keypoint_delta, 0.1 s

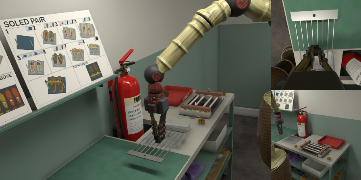R 49 557 1005, 0 100 1, -85 0 53, 13. Base. Camera 645, -3 32 95, 100 9 0

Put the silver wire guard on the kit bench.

R464508445487500504509500491 B500500500
